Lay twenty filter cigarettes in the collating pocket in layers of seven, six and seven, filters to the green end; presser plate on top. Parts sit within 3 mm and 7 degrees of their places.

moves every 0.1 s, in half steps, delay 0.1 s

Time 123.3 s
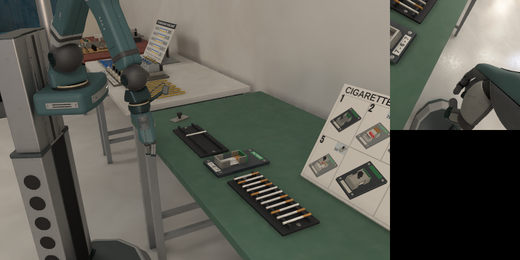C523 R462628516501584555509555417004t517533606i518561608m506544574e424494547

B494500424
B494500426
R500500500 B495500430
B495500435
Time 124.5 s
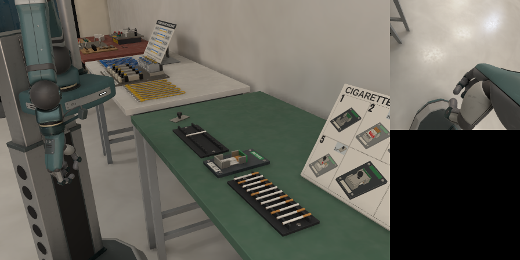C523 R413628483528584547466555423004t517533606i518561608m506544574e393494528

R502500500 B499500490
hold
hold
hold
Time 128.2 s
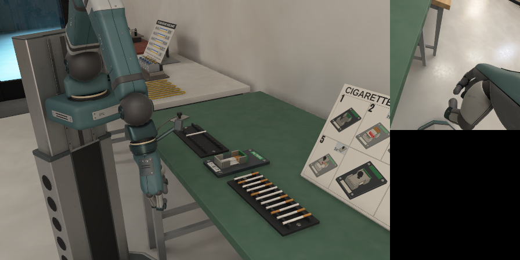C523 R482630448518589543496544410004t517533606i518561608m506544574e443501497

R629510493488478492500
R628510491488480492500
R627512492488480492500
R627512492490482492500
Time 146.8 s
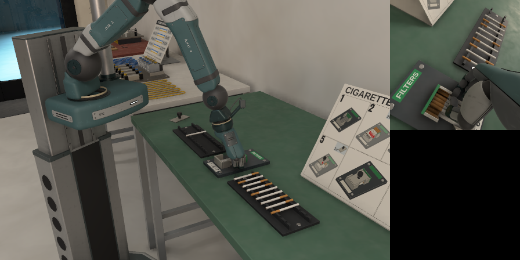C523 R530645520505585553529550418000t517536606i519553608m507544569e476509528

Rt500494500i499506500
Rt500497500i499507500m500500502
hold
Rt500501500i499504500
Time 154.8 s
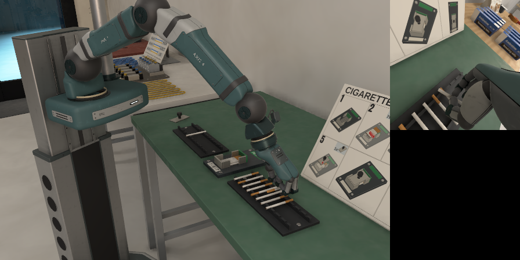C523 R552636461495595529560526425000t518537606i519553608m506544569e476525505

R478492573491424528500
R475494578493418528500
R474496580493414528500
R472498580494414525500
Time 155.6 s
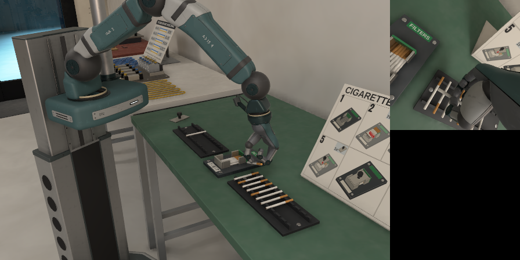C523 R539633492452585478582553522000t518537606i519553608m506544569e479516520

R463502580503410520500
R463502578506408521500
R464506573507412519500
R467506567509418517500
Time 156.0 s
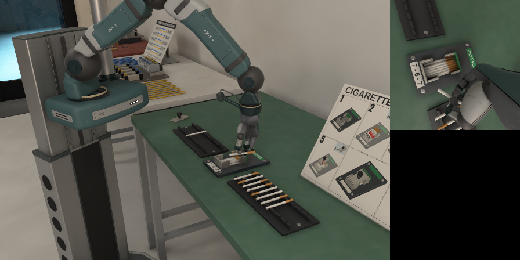C523 R532633508466579449540561568000t518537606i519553608m506544569e480513529

R470506558509428515500
R472508550508440513500
R478510536508452511500
R484510527506462509500
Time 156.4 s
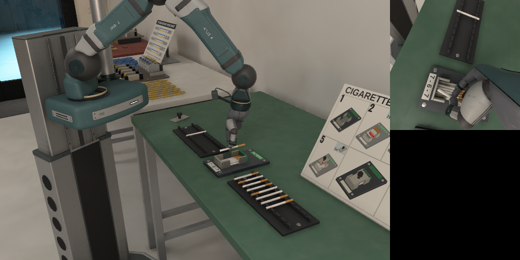C523 R526635521489580442491558581000t518537606i519553608m506544569e480511537

R489512518505474505500
R492512510503486504500
R496512503
R500512500
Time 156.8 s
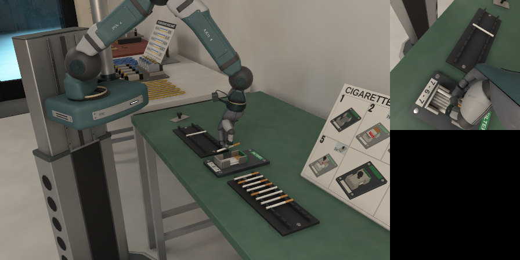C523 R524637526497582443471554579000t518537606i519553608m506544569e481511540

R500510500500500500500
hold
hold
R500500498
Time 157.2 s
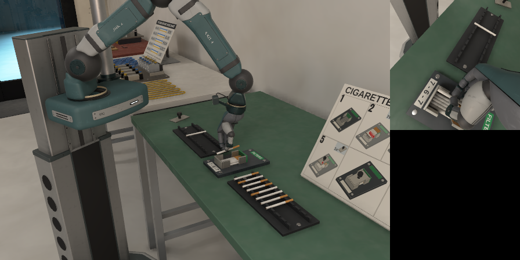C523 R523639526497582443471554579000t518537606i519553608m506544569e482513540

hold
hold
R500508500
R500516500
R500520500
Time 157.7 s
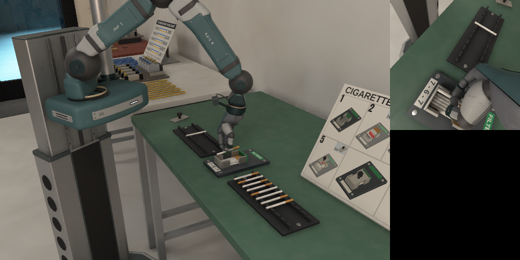C523 R523641526497582443471554579000t518537606i519553608m506544569e482513540

R500518500
R498514500
R498510500
R500506500
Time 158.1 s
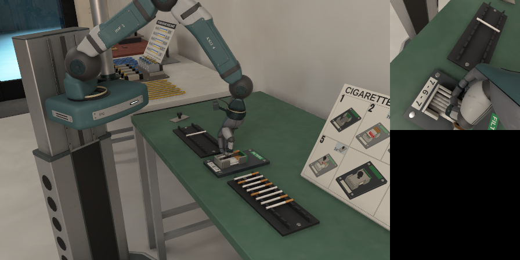C523 R523644526497582443471554579000t518537606i519553608m506544569e484516540

Ri501498500
R500502500t500501500i500499500
Rt500499500i500501500
Rt500496500i499504499
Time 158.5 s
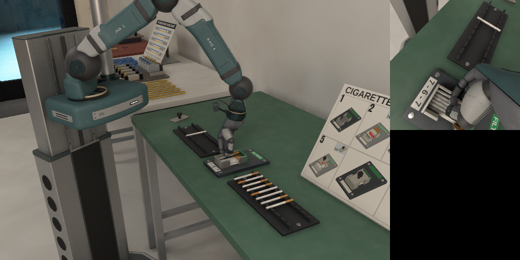C523 R523645526497582443471554579000t518537606i519553609m506544569e484516540

Rt500494501i499506499
Rt500497500i499507500m500500502
R500500500500502500500
Ri499505501m500500502
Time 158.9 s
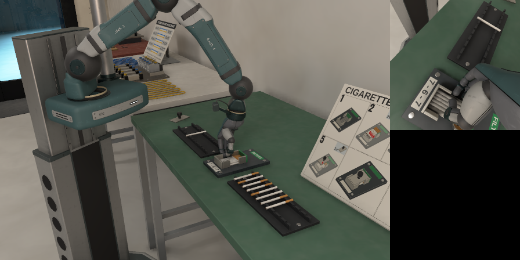C523 R523645526497582443471554579003t518533607i518558607m506544569e484516540

hold
Ri499504501m500500501
Ri499505501
Ri499505502
R498502502
R498502502
R498496502
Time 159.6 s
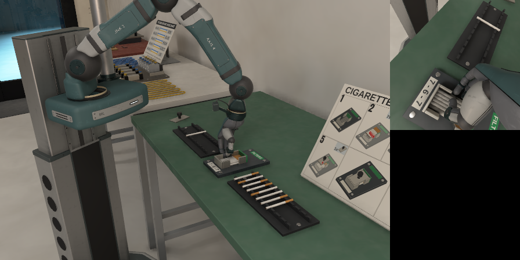C523 R523644526497582443471554579004t518533606i518560607m506544571e484516540

R498490502i499504502
R500482502i500501501
R502474500i500498499m500500502
R504466489i501497499
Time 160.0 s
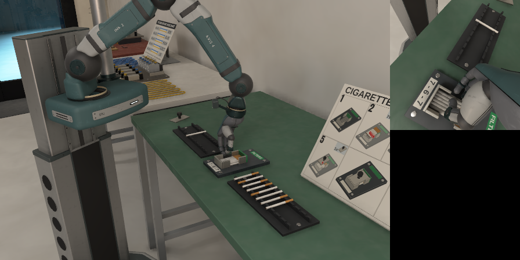C523 R523642526497582443471554579006t518533606i518564609m506544571e483515540

R508464474503500504500m500500502
R516468452503500506500
R523476435505500507500m500500501
R527486424505498507500
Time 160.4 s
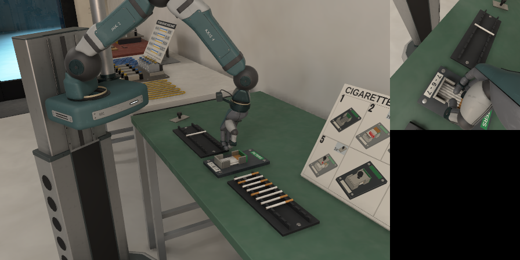C523 R526634518495583444470552580004t518533606i518561608m506543573e481512537

R529496422507498507500
R527506424507498507500
R526514430507498507500
R520526450
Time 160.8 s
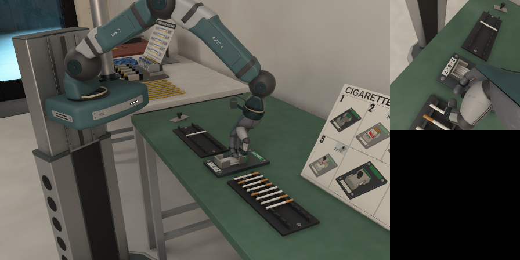C523 R532635499490586450465545583004t518533606i518561608m506543574e485523524

R513532471502500502500
R508526488
R504516499
R500508502
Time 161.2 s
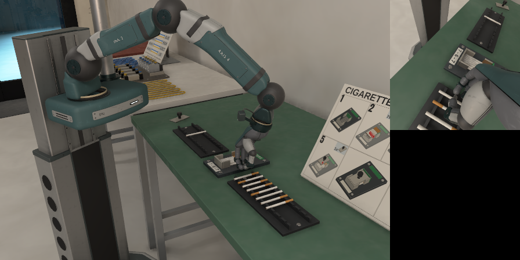C523 R534640494489586451465543583004t518533606i518561608m506543574e487529521

R498504502
hold
hold
hold
R502512500
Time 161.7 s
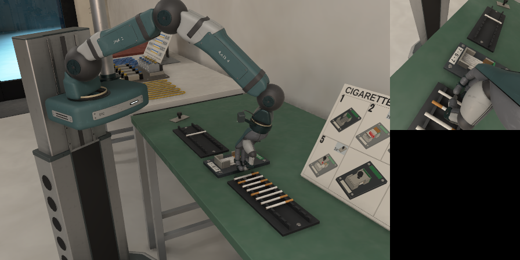C523 R534641495489586451465543583004t518533606i518561608m506543574e487529521

R502524498
R500524498
R500518500
R498512500
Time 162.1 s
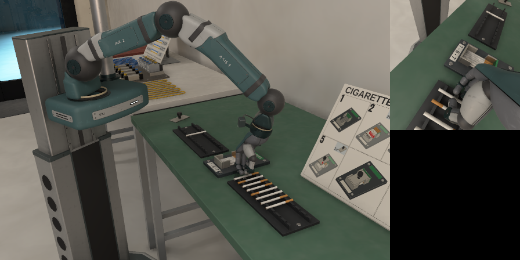C523 R534645494489586451465543583004t518533606i518561608m506543574e488532521

R498506500
R500502500
hold
Rt500504500i500495500
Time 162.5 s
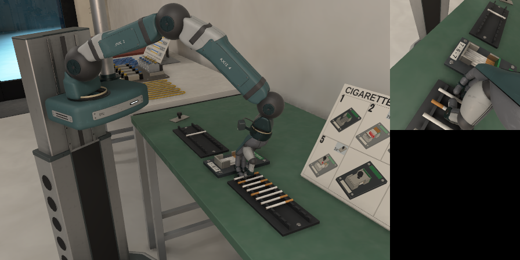C523 R534646495489586451465543583004t518533606i518561608m506543574e489533520

hold
Ri500494500
Rt500502500i501494499
Ri501494499
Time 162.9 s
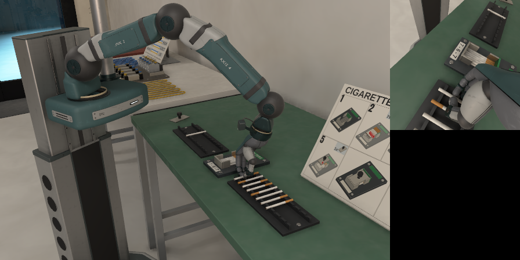C523 R534646495489586450465543583000t518537606i519556608m506543574e489533520

Rt500502500i500499500
Rt500498500
Rt500500499i500497498m500500499
R500498498m500500497
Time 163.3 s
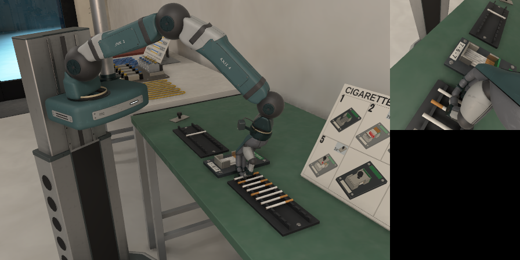C523 R534646495489586450465543583000t518537606i519554609m506543574e489533521

R500492498t500501499i501496498
R500484498m500500497
R500480500t500502499m500500497
R498478502i500498499
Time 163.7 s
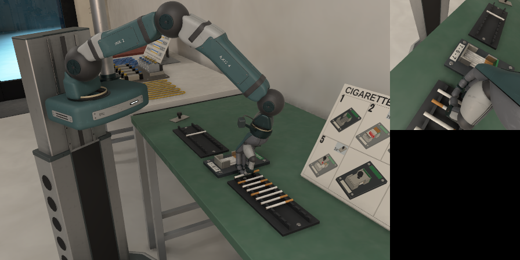C523 R534644494490586450465543583000t518536606i519552608m507543570e488532521

R498478500
R500482500
R502490500
R502494500
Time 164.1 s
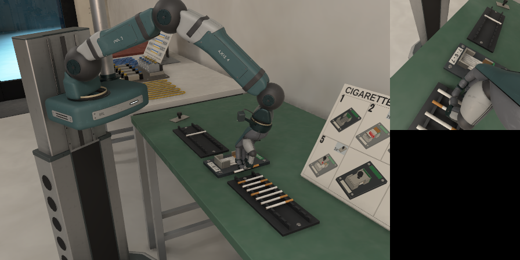C523 R534640495490586450465543583000t518536606i519553608m507543569e487529521

R500498500
hold
hold
hold
R496488511
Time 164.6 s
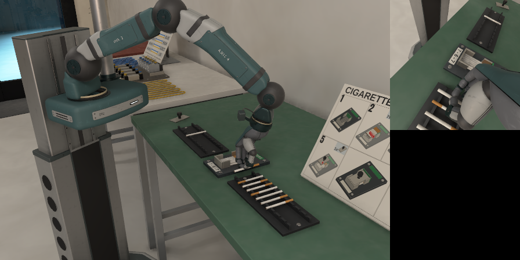C523 R534640495489586450465543583000t518536606i519553608m507543569e487529521

R490476526498500498500
R484474546495502497500
R479480563493502495500
R476488571493502493500
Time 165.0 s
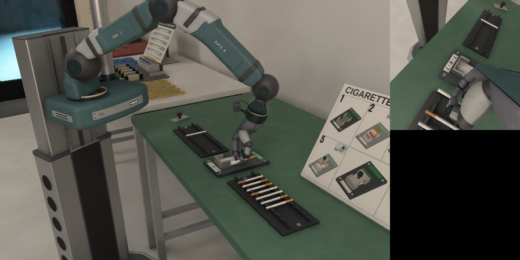C523 R532635502491585448467546582000t518536606i519553608m507543569e485523525

R472494574495502493500
R472502572495500493500
R475508565495500493500
R482516548
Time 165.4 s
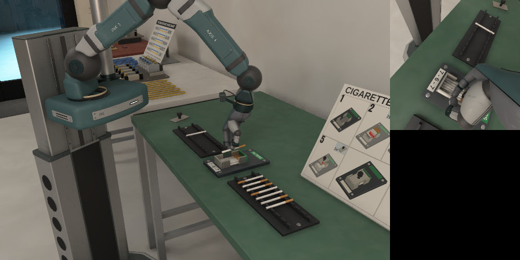C523 R526635519495583444470552580000t518536606i519553608m507543569e481513535

R489520528498500498500
R494520509500500498500
R498514498
R499508496
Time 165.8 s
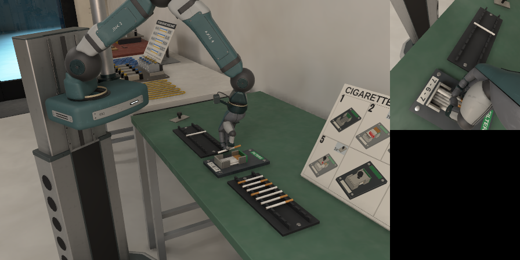C523 R524638525497582443471554579000t518536606i519553608m507543569e481512539

R500504498
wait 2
R500500500
hold
R500502500
R500508500
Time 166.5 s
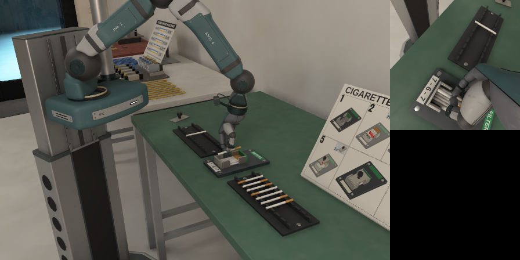C523 R524639524497582443471554579000t518536606i519553608m507543569e482513539

R500516498
R500516498
R500514500
R500512500
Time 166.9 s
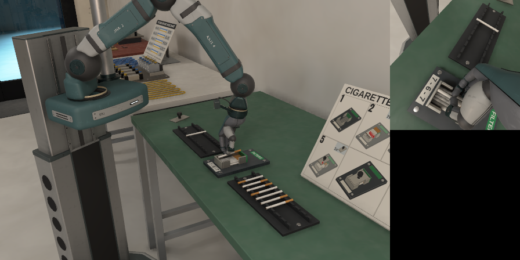C523 R524642524497582443471554579000t518536606i519553608m507543569e483515539

R500508500
R500506500
Ri500499499
Rt500501500i500499500
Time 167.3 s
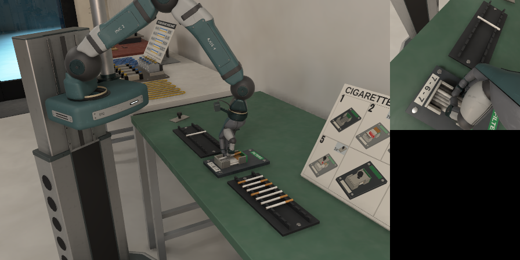C523 R524644524497582443471554579000t518536606i519553608m507543569e484516539

Rt500499500i500501500
Rt500496500i500503500
Rt500494500i499505500
Rt500497500
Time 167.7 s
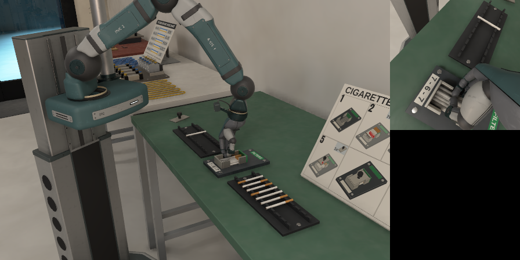C523 R524644524497582443471554579000t517534606i519554608m507543569e484516539

Rt500501500
Rt500502500i500502500
Rt500501500
hold
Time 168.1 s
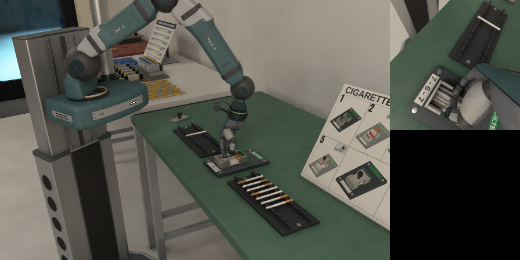C523 R524644524497582443471554579002t517534606i518558608m507543569e484516539

Ri499503500m500500502
hold
Ri500502500m500500502
Rm500500502
